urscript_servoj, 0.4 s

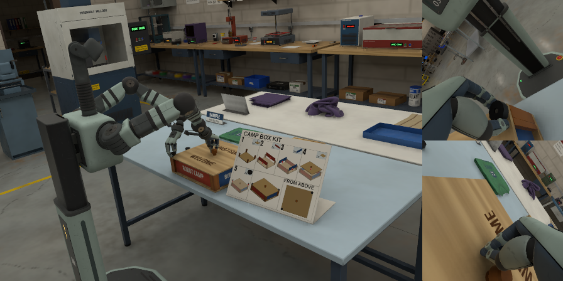R joints 118 30 46 100 33 12 -38, 580 -140 904, 2 2 -100, 96 26 3, 0, tips 9 40 102, 16 37 104, 2 41 103, -9 36 47. L joints 119 -5 31 79 -6 -70 -128, 421 -10 907, -1 0 -100, 93 36 -1, 20, tips 11 -21 104, 14 -55 106, 4 -53 105, -8 -36 46. Torso joints 706. Base. Camera -475 -1592 1613, 55 76 -34, 78 -61 -10
servoj([2.0543, 0.5277, 0.8051, 1.7425, 0.5765, 0.2019, -0.6594]) # right
rq_move(255) # right
set_thumb([0.009, 0.040, 0.102]) # right
set_index([0.016, 0.037, 0.104]) # right
set_middle([0.002, 0.041, 0.103]) # right
set_ring([-0.009, 0.036, 0.047]) # right
servoj([2.0775, -0.0863, 0.5424, 1.3848, -0.0994, -1.2161, -2.2263]) # left
rq_move(190) # left
set_thumb([0.011, -0.021, 0.104]) # left
set_index([0.014, -0.055, 0.106]) # left
set_middle([0.004, -0.053, 0.105]) # left
set_ring([-0.008, -0.036, 0.046]) # left
set_torso([0.706])
set_base([0.000, 0.000, 0.0000])

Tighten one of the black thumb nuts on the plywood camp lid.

servoj([2.0499, 0.5277, 0.8035, 1.7419, 0.5747, 0.2022, -0.6604]) # right
rq_move(254) # right
set_thumb([0.016, 0.057, 0.093]) # right
set_index([0.016, 0.029, 0.100]) # right
set_middle([0.004, 0.033, 0.098]) # right
set_ring([-0.009, 0.036, 0.048]) # right
servoj([2.0813, -0.2558, 0.4228, 1.2621, -0.2230, -1.4048, -2.4507]) # left
rq_move(239) # left
set_thumb([0.012, -0.050, 0.092]) # left
set_index([0.017, -0.033, 0.096]) # left
set_middle([0.004, -0.040, 0.099]) # left
set_ring([-0.008, -0.037, 0.046]) # left
set_base([0.000, 0.000, -0.0001])
